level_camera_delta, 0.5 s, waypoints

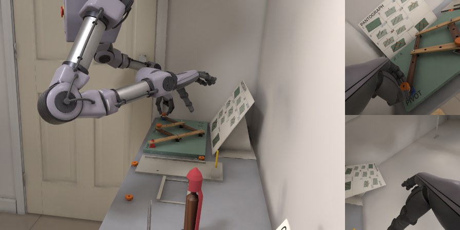R 112 344 1278, 65 71 27, 44 -64 63, 96, tips 15 -12 123, 26 105 124, 5 106 125, -16 106 122, -40 102 103. L -8 630 1955, 0 100 0, -98 0 18, 20, tips 15 -30 124, 22 -65 125, 5 -64 124, -12 -43 55, -28 -40 51. Base. Camera 690, 2 31 95, 100 -6 0

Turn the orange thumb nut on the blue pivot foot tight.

R500500500i500500500m500500500r500500500 L501501499499422501505t500502500i500498500m500497500r500501500l500501501 B500500500
